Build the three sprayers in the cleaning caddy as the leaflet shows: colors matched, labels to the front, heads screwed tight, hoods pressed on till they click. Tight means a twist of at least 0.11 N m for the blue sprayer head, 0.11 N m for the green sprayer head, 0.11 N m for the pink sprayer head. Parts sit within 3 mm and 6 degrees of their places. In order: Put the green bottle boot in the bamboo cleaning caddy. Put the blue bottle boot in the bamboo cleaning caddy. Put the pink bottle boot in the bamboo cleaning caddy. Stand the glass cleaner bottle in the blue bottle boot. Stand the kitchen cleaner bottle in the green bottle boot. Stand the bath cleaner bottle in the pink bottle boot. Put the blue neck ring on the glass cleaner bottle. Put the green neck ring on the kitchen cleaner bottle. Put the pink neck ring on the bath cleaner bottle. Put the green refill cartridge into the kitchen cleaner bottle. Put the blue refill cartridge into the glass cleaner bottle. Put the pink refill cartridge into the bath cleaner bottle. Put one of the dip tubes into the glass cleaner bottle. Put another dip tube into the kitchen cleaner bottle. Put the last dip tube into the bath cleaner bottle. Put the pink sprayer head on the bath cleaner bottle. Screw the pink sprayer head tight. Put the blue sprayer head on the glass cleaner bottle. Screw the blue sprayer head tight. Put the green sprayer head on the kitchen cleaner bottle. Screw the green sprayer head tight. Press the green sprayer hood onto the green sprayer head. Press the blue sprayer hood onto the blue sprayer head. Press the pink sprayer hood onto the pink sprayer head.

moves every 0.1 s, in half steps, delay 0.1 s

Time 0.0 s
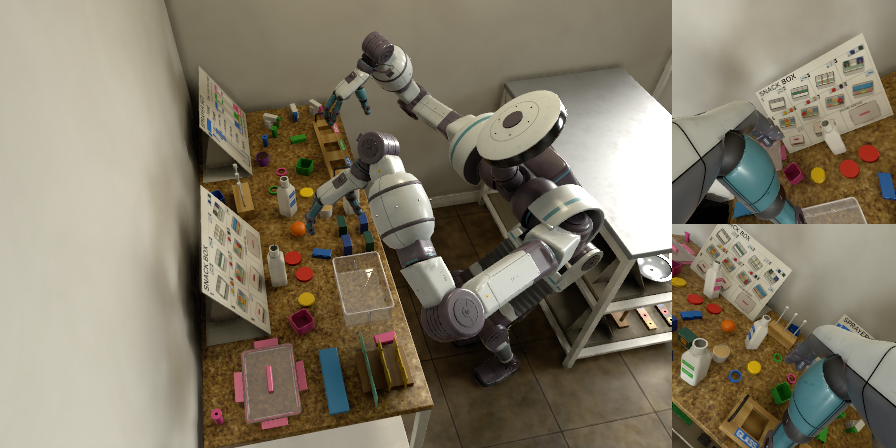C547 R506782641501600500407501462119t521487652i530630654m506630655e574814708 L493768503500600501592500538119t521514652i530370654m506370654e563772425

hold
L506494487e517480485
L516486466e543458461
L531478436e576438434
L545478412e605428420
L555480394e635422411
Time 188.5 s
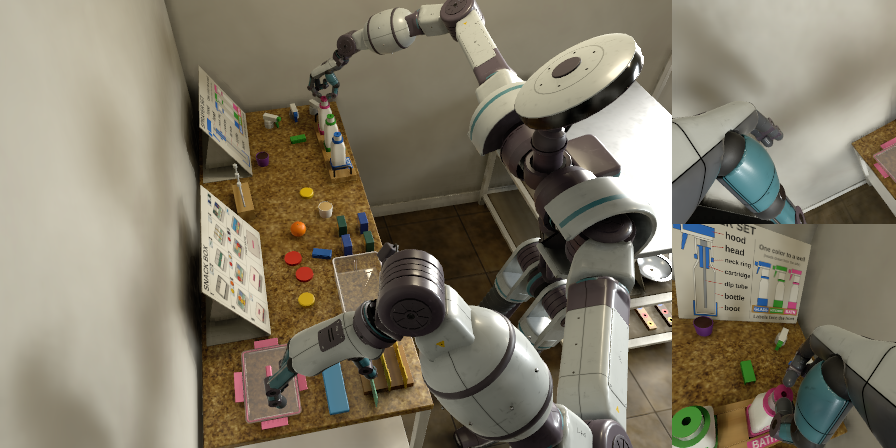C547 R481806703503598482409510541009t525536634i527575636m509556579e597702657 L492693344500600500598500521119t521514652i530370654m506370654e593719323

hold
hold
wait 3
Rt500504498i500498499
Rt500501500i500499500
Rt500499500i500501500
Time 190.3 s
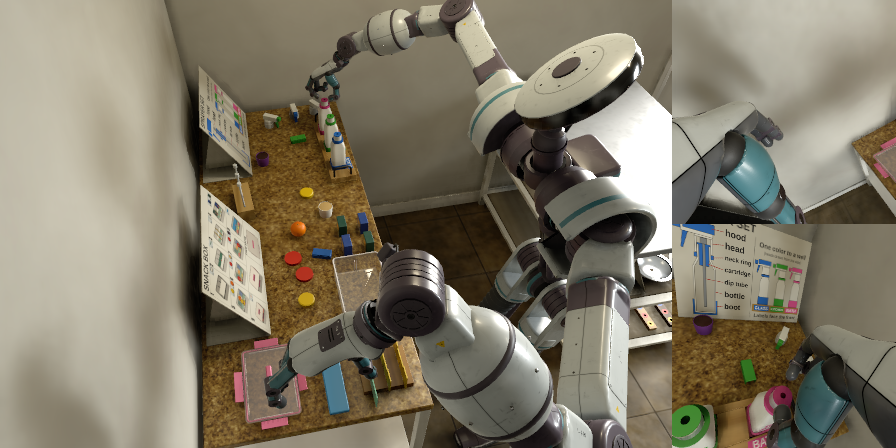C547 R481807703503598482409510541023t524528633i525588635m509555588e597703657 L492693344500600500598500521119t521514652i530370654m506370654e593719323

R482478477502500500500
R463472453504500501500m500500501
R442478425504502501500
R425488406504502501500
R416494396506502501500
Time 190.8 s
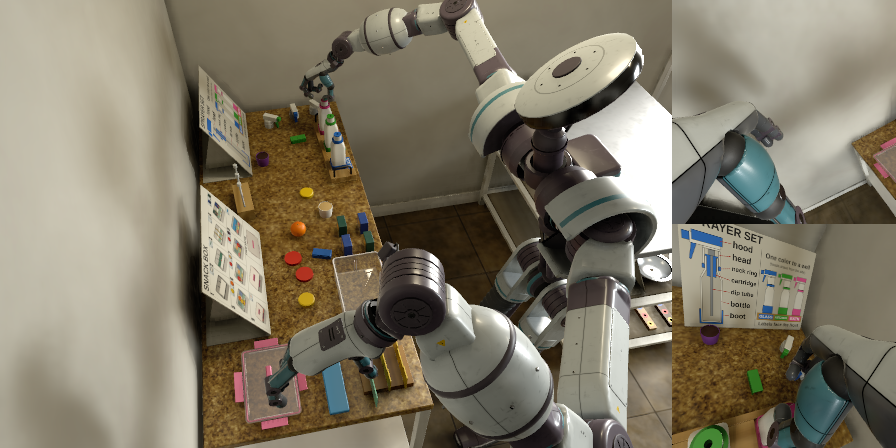C547 R474803694502599484410509542022t524528633i525588635m509554593e595701656 L492692344500600500598500521119t521514652i530370654m506370654e593718323

R414496396506500501500
R416496396506500501500
R418496399506502501500
R418498397506502501500
R416498396506502501500
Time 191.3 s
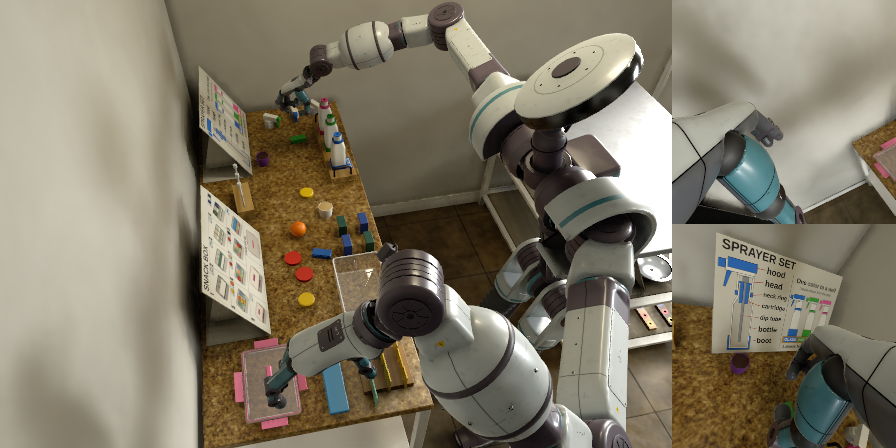C547 R453801668502599489410507544022t524528633i525588635m509554593e585711656 L492693344500600500598500521119t521514652i530370654m506370654e593718323

R414498396506500501500
R414498396506500501500
R416500395506502501500
R418500395508502501500e417578451
R418500397508502501500
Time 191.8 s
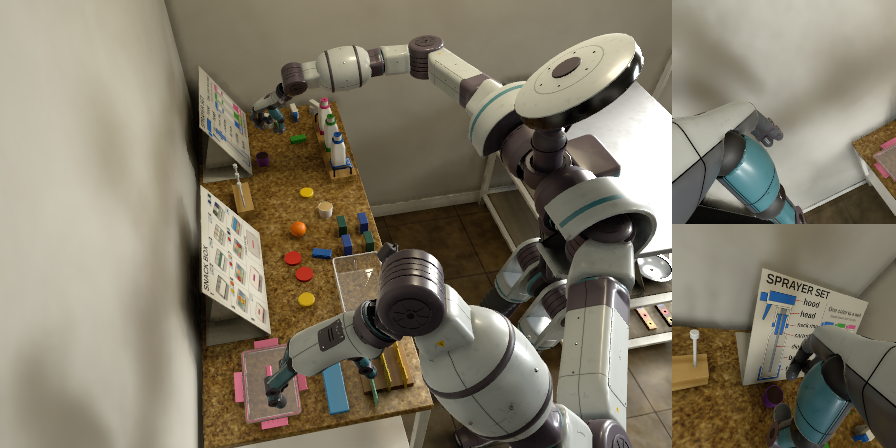C547 R431801642502600493411505545022t524528633i525588635m509554593e568735649 L492693344500600500598500521119t521514652i530370654m506370654e593719323

R421498401506500501500
R430504411506500501500
R440506425506500501500
R450506437
R462508451504500501500
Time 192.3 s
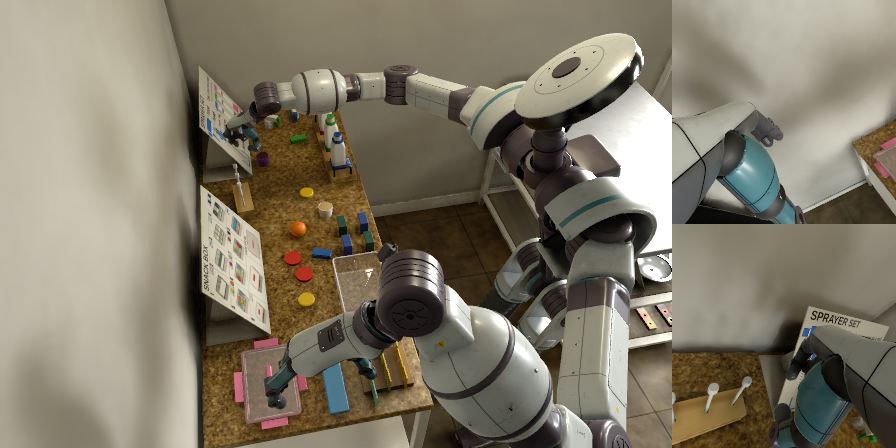C547 R411801619501600498411502546022t524528633i525588635m509554593e547749634 L492693344500600500598500521119t521514652i530370654m506370654e593718323

R472512463
R482510477
R491506490
hold
hold
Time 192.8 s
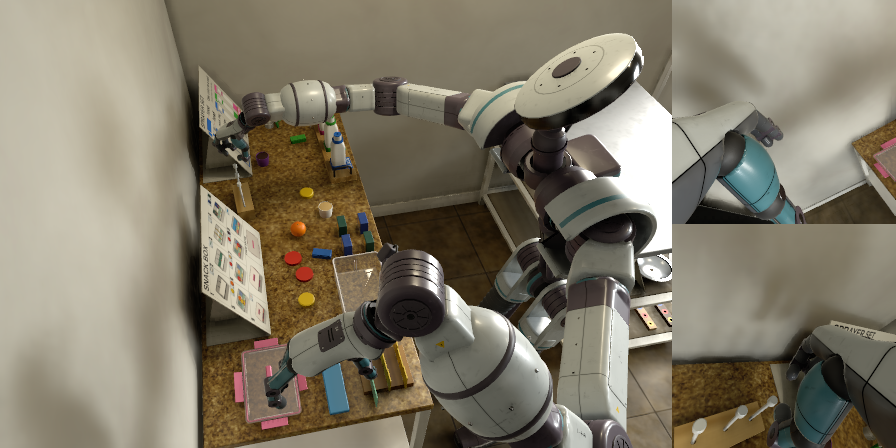C547 R404803610501600499411501546022t524528633i525588635m509554593e540753627 L492693344500600500598500521119t521514652i530370654m506370654e593718323

hold
R502518500500502500500t500503500i500497500
R500536500t500501500i500499500e502504500
R500544500t500503499i500497499m500500498
R498536502t500502500i500498500m500501500
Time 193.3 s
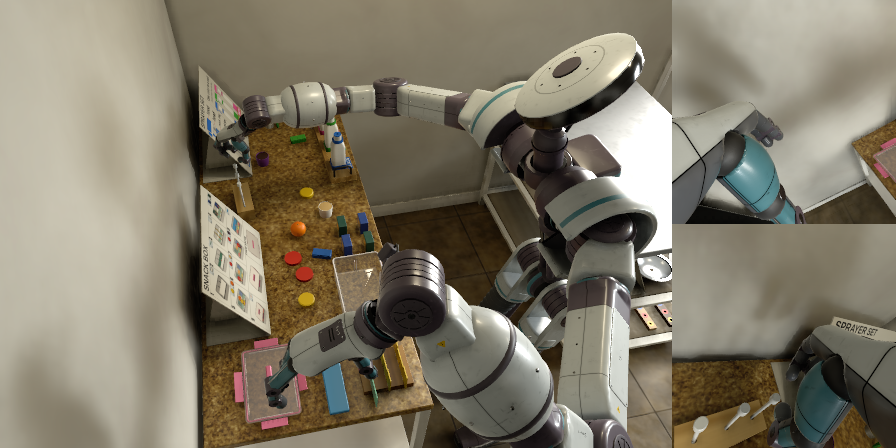C547 R405807610501600499412501547020t524530633i525586635m509554593e540754627 L492693344500600500598500521119t521514652i530370654m506370654e593719323

R500530500t500499500i500499500
R502524500t500502500i500498500m500500499
R502512502t500501500i500499501m500500501
Ri500499500m500499500
Rm500500501
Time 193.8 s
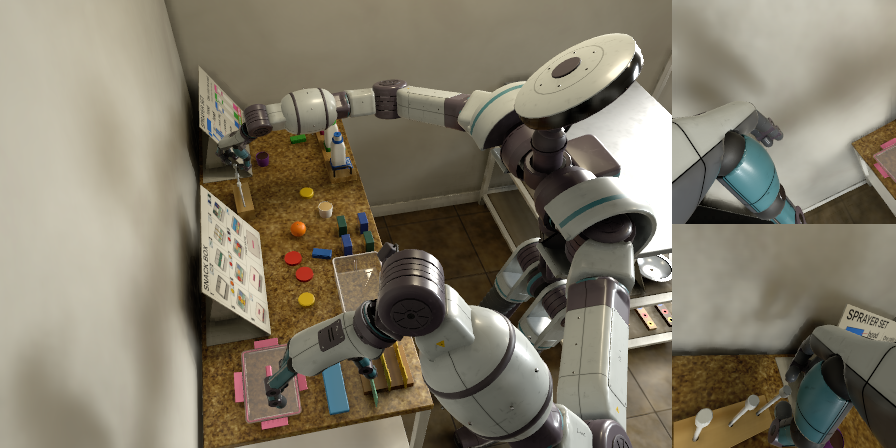C547 R405814611501600499412501547017t524532633i526584635m509554592e540756627 L492693344500600500598500521119t521514652i530370654m506370654e593719323

hold
Rt500501500i500499500
Rt500504500i501496501
Rt500505500
Ri501495500
Ri500495500
Ri500495500
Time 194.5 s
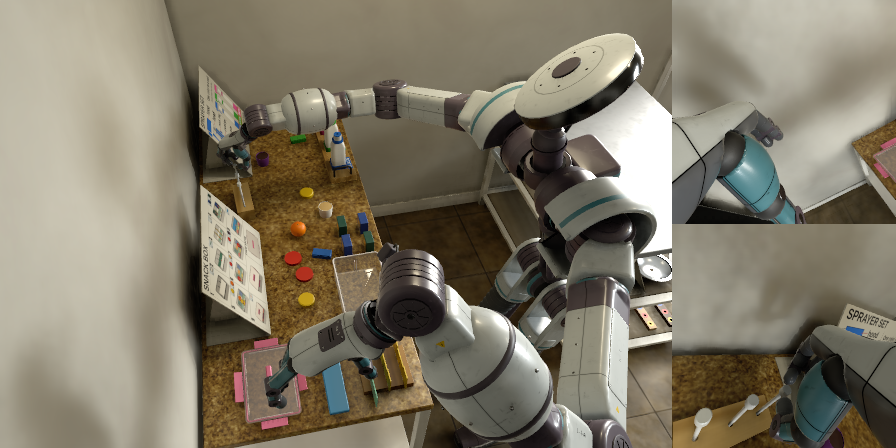C547 R405814611501600499412501547009t524537633i527579635m509554593e540756627 L492693344500600500598500521119t521514652i530370654m506370654e593719323

Rt499502500i500495500
Rt500502500i501495500
Rt500503500i501495500
Rt500504500i500495500
Rt500501500i500498500
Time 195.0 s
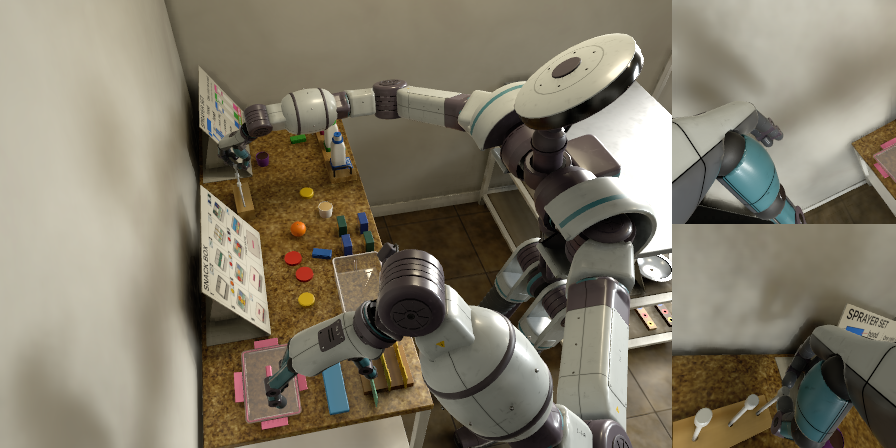C547 R405814611501600499412501547003t524540633i527571636m509554593e540756627 L492693344500600500598500521119t521514652i530370654m506370654e593719323

Rt500501499i500499499
Rt501503498i501497498m500500497
Rt501505498i501495497m500499496
Rt501505498
Rt501506498i501494498m500500496
R500494500m500500496
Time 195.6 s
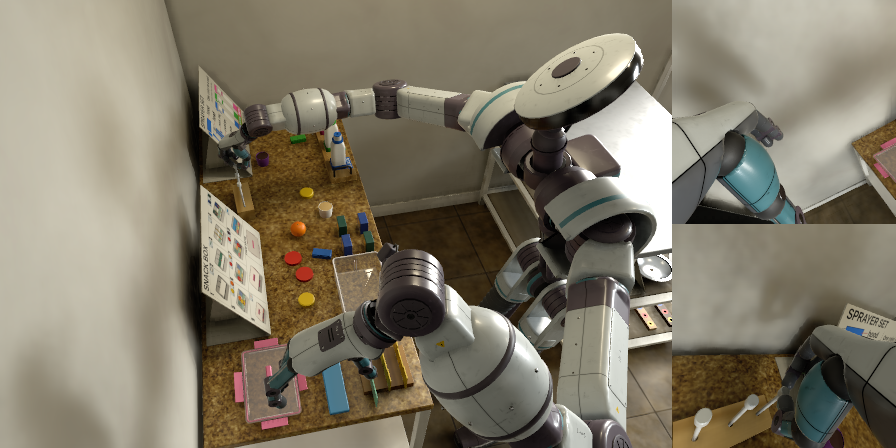C547 R405814611501600499412501547001t524541633i527570635m509554589e540756627 L492693344500600500598500521119t521514652i530370654m506370654e593719323

R500476500m500500496
R502452500m500500496
R515430507500502500500
R534418514500506500500m500500496
R566424528500510500500
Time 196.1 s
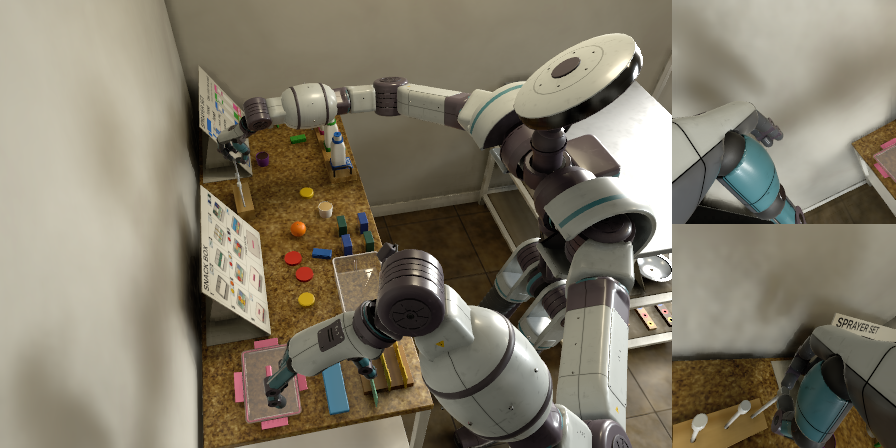C547 R406805611501600500412501548001t524541633i528569636m509554583e541753628 L492693344500600500598500521119t521514652i530370654m506370654e593719323

R595436538500514500500m500501497
R612446547500516500500e589432576
R614450548498516498500
R614452548498516498500
R614454546499518496500
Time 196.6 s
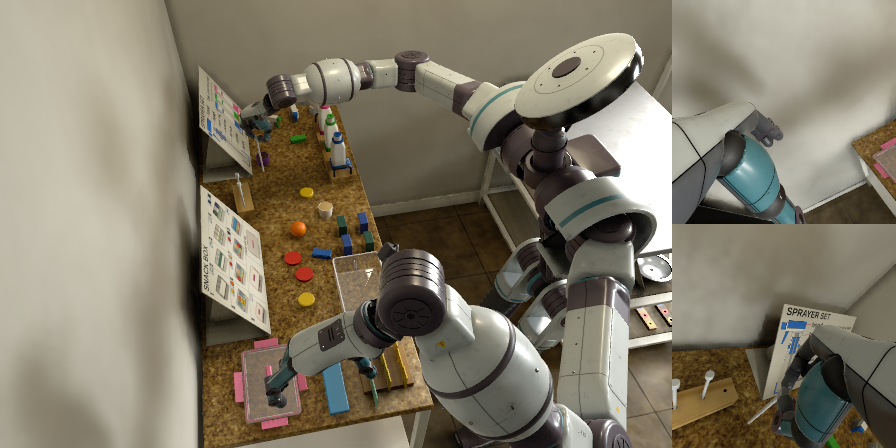C547 R429788621499600500418499558001t524541633i527569636m509555580e560738645 L492692344500600500598500521119t521514652i530370654m506370654e593718323

R614452546498518498500
R614450548498518498500
R616452548498516498500
R614452548498516498500e601378515
R614454548498518498500
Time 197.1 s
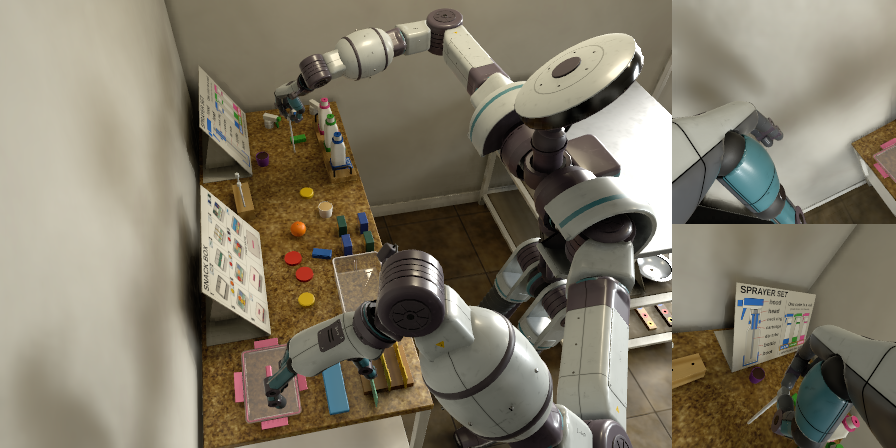C547 R458776632499600501428499569001t524541633i527569636m509555580e586710656 L492693344500600501598500521119t521514652i530370654m506370654e593719323

R610458547498518498500
R602466542499516496500
R591472538498514498500
R576482531498512498500
R562492527498510498500
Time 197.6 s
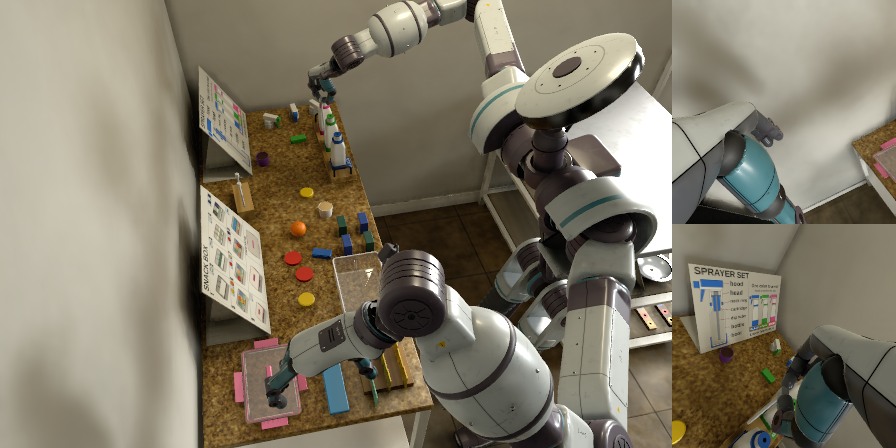C547 R485766643500600501439499579001t524541633i527569636m509555580e610684654 L492693344500600501598500521119t521514652i530370654m506370654e593718323

R545504520
R528514513500504498500
R513512506
hold
R500500502
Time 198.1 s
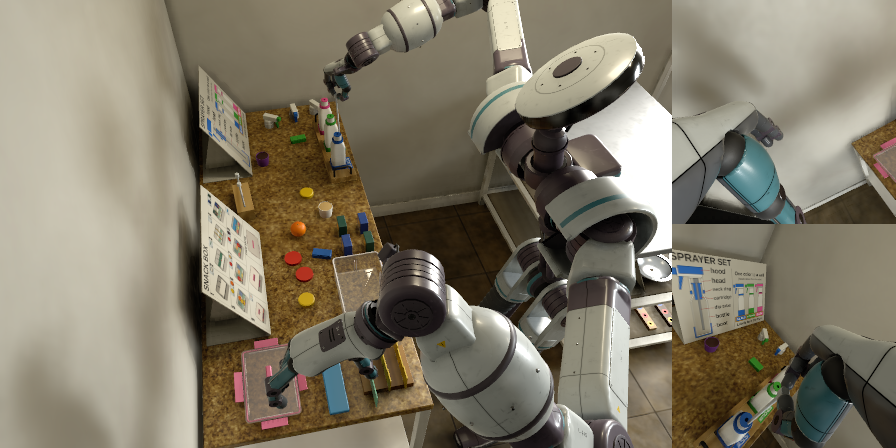C547 R495767647501600501443500582001t524541633i527569636m509555580e619677652 L492693344500600500598500521119t521514652i530370654m506370654e593718323

hold
hold
R496502501
R491504503
R489508502
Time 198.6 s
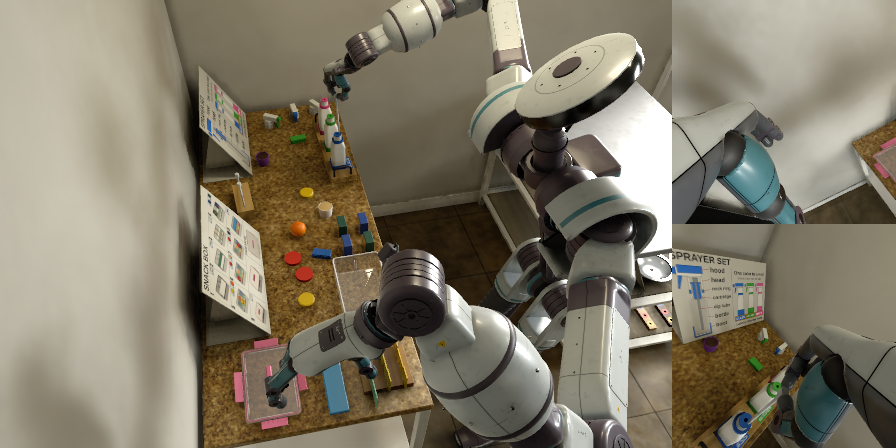C547 R495767647501600501443500582001t524541633i527569636m509555580e619677652 L492693344500600500598500521119t521514652i530370654m506370654e593718323

R491506503
R496504501
hold
hold
R500500500
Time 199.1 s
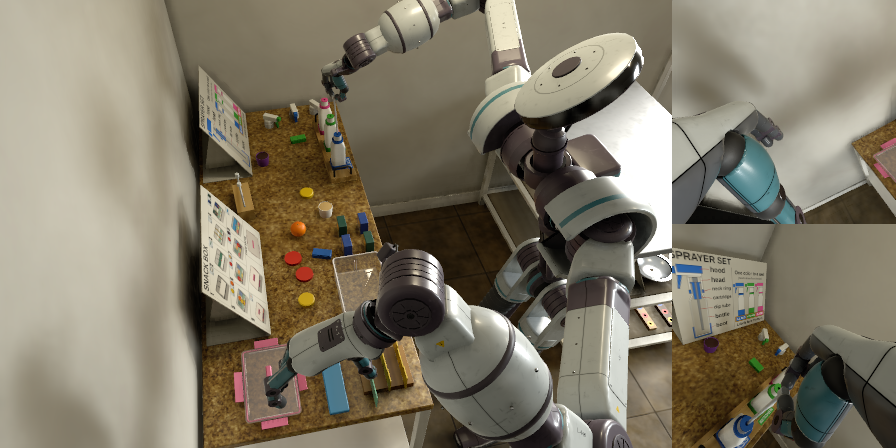C547 R494768648501600501443500582001t524541633i527569636m509555580e617678652 L492693344500600500598500521119t521514652i530370654m506370654e593718323

hold
R498500500
R498500500
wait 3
R500502500
R500506500
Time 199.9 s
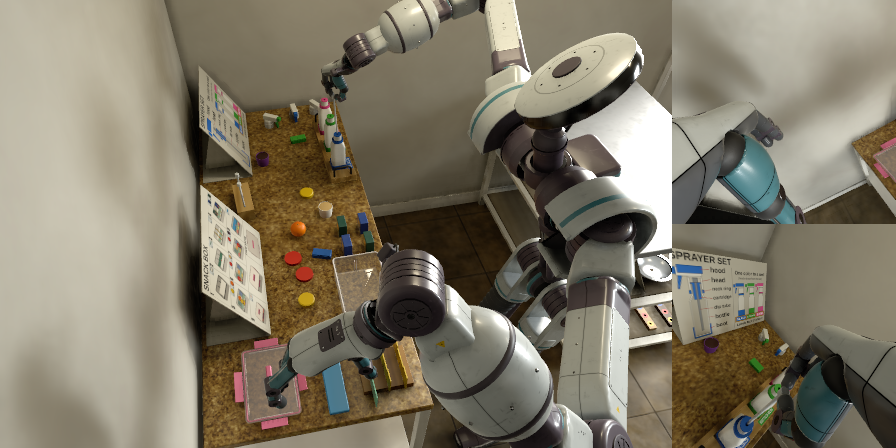C547 R493768648501600501443500582001t524541633i527569636m509555580e617678652 L492693344500600500598500521119t521514652i530370654m506370654e593718323

R500508500
R500508500
R500506500
R502506500
R502506500
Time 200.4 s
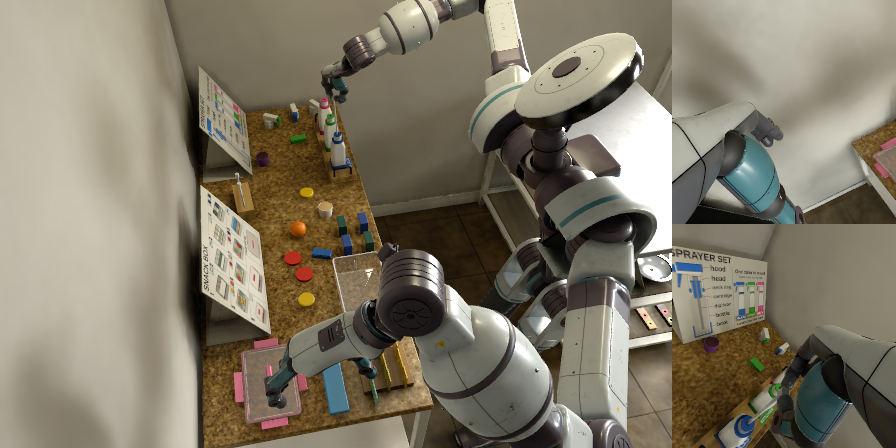C547 R493770648501600501443500582001t524541633i527569636m509555580e616679652 L492693344500600500598500521119t521514652i530370654m506370654e593718323

R500506500
R500506500
R500506500
R500504500
hold
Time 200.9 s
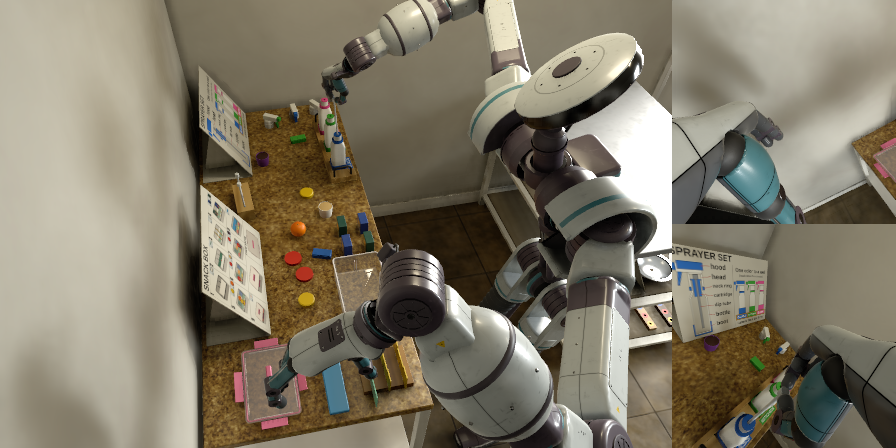C547 R494771648501600501443500582001t524541633i527569636m509555580e616679652 L492693344500600500598500521119t521514652i530370654m506370654e593718323

hold
R508514501499500506500
R514530500498500510500
R514544500498502510500
R508552501
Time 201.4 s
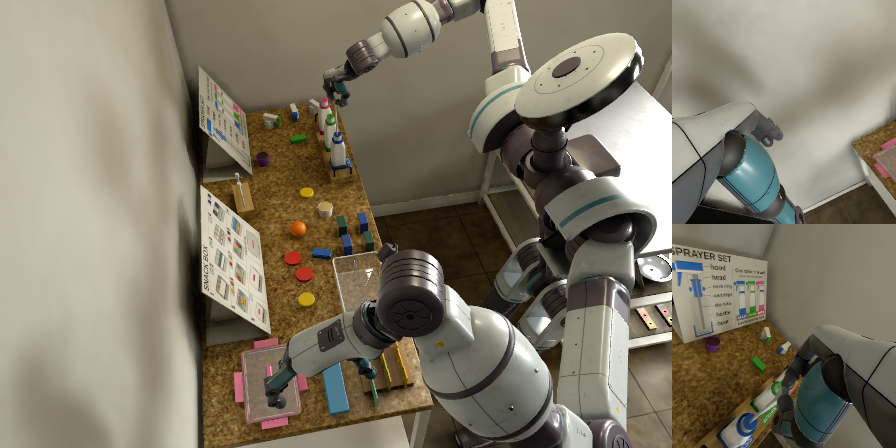C547 R495774648498600500443498582001t524541633i527569636m509555580e618678652 L492693344500600500598500521119t521514652i530370654m506370654e593718323

R502556500
R498558500
R498556500
R500556500
R502554500
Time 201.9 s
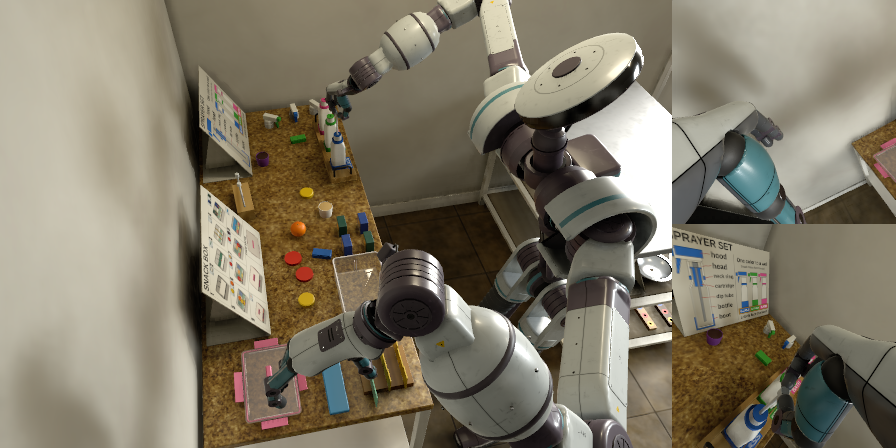C547 R495788648496600500444498583001t524541633i527569636m509555580e614682654 L492693344500600500598500521119t521514652i530370654m506370654e593718323

R502554500
R502552500
R500550500
R500542500
R498530500
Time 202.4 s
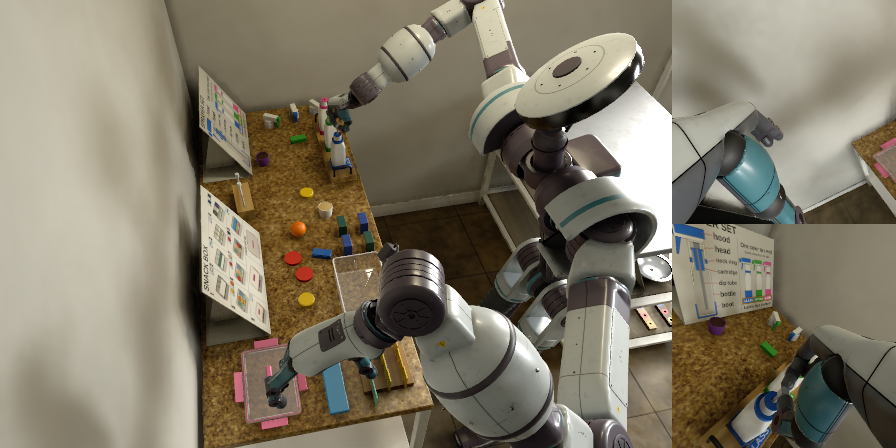C547 R496802648495600500444498583001t524541633i527569636m509555580e609688655 L492693344500600500598500521119t521514652i530370654m506370654e593718323

R500514500
hold
hold
R500500500
Rt500504499i501496497m500501499
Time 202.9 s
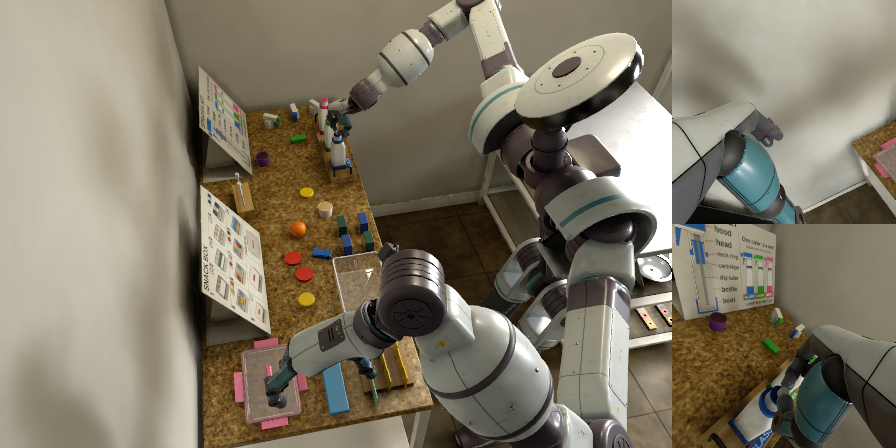C547 R496806648495600500444497583001t524541633i527569636m509555580e607690656 L492693344500600500598500521119t521514652i530370654m506370654e593718323

Rt500501500i500498499m500500499
Rt500499500i500501500m500499500
Rm500499501
Rt500499500i500501500
Ri500501500
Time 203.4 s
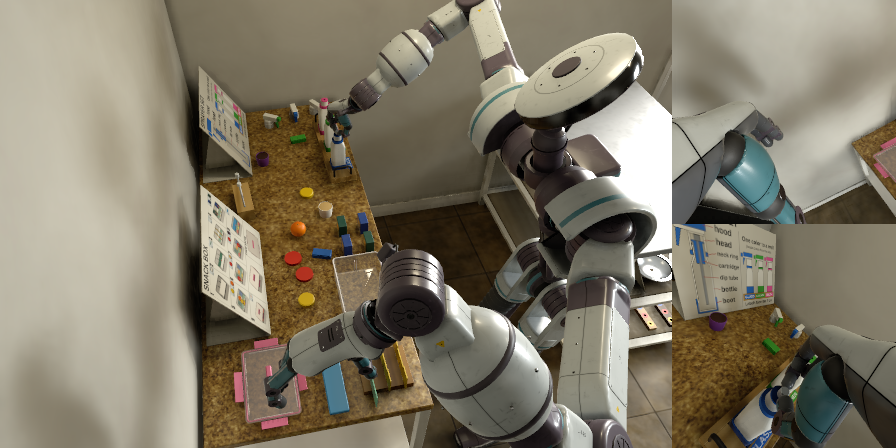C547 R496806648495600500444497583003t524539633i527571636m509555579e607690656 L492693344500600500598500521119t521514652i530370654m506370654e593718323

Rt500497500i499503500
Rt501492501i499509499m500500504
Rt500490501i498512499m500500507
Rt500494500m500500507
Rt499499499m500500508
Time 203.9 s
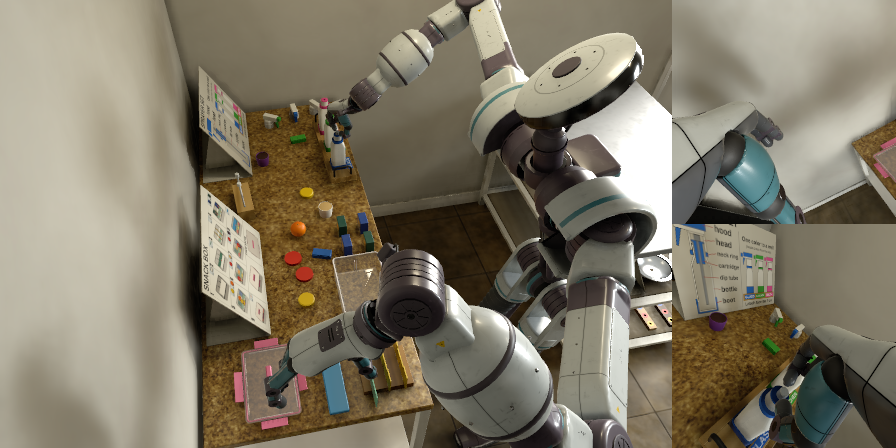C547 R496806648495600500444497583014t525532634i526579635m509554583e607690656 L492693344500600500598500521119t521514652i530370654m506370654e593718323

Rt500502499i500501500m500500506
R498498498m500500505
R485484491500498500500
R467470482500494500500t500501500e495514503
R437472465500490500500
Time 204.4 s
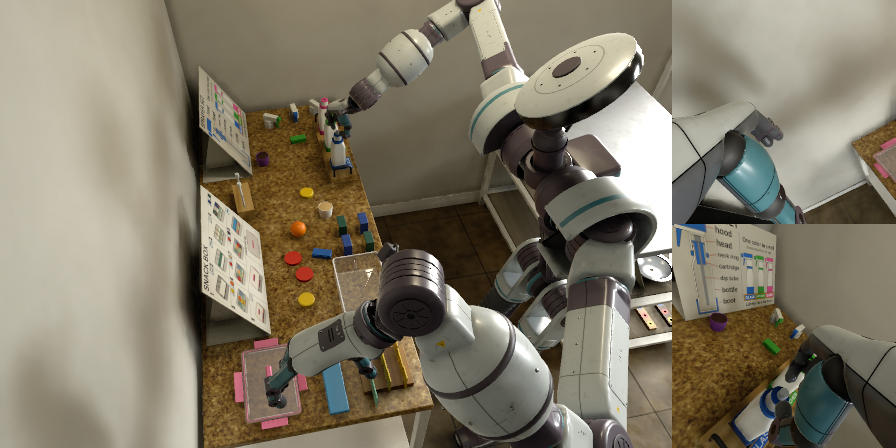C547 R495805647495600500443497582017t524532633i526584635m509554593e607690656 L492693344500600500598500521119t521514652i530370654m506370654e593718323

R413484451500486498500
R395494439500484498500
R387496438500482498500
R387498436500482498500
R391498437500482498500
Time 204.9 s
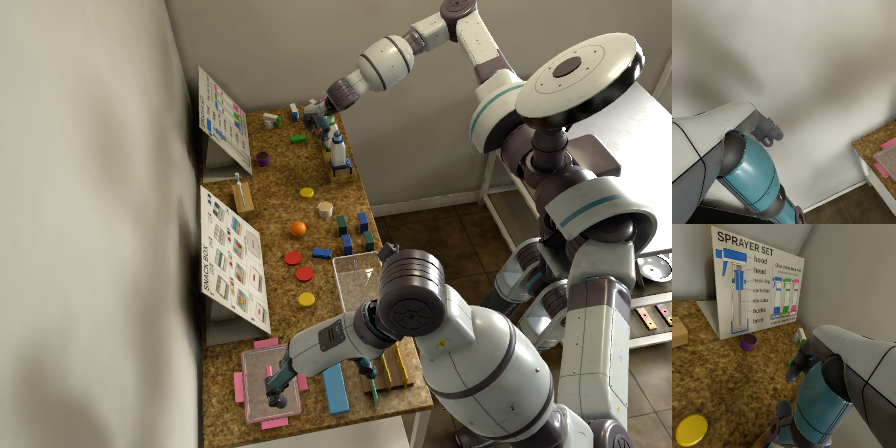C547 R472801635497600499434499575016t524533633i526584635m509554593e593705657 L492693344500600500598500521119t521514652i530370654m506370654e593718323

R391496435502482500500
R391498435502482500500
R389500435502484500500
R387500436502484500500e406578454
R391500439502482500500
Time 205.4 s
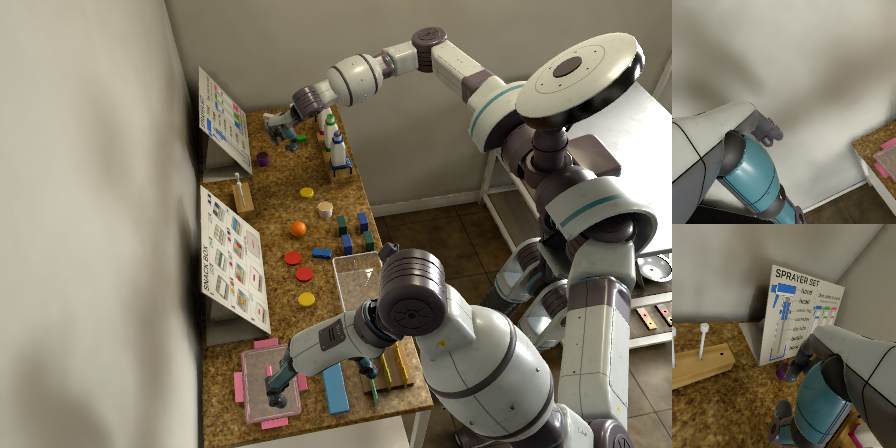C547 R444800619499600499423500563016t524533633i526584635m509554593e571729651 L492693344500600500598500521119t521514652i530370654m506370654e593718323

R395500439502482500500
R406504445500486500500
R415504451502488502500
R428504459502488502500
R441506466502490502500
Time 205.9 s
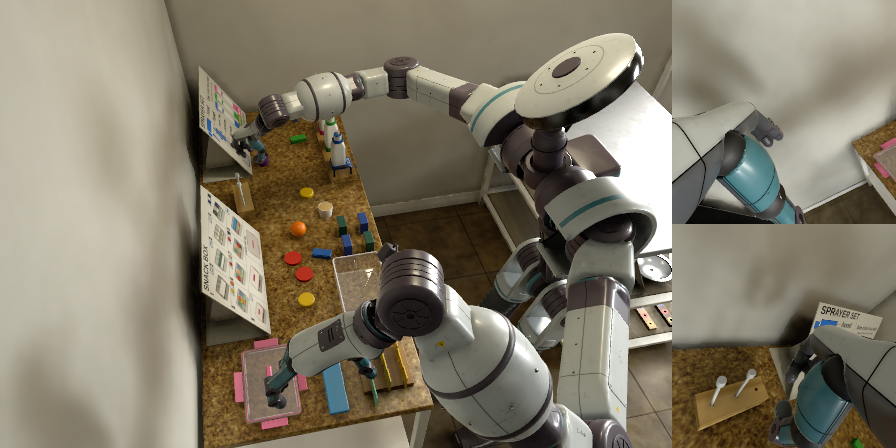C547 R418801604501600499415502552016t524533633i526584635m509554593e548744636 L492693344500600500598500521119t521514652i530370654m506370654e593718323

R455510476502494502500
R470512485502496502500e477506480
R485508493
hold
R500500500
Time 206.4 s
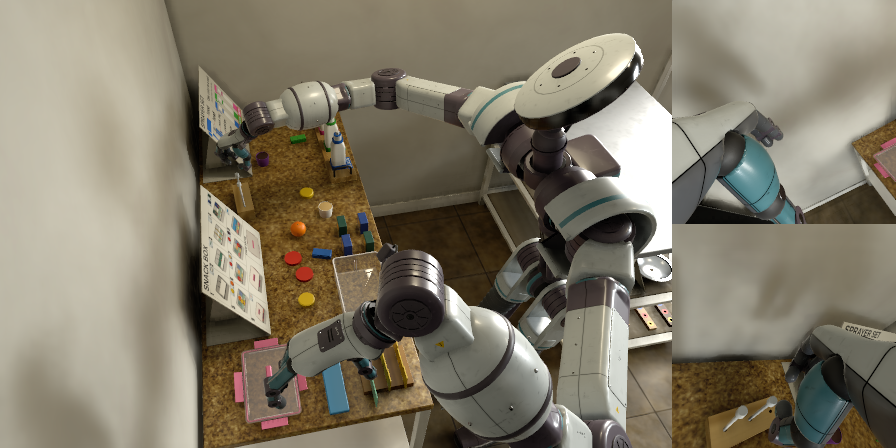C547 R407803598501600500412501547016t524533633i526584635m509554593e539748629 L492693344500600500598500521119t521514652i530370654m506370654e593719323

hold
R500504500
R500518500
R500534500500498500500
R500542500
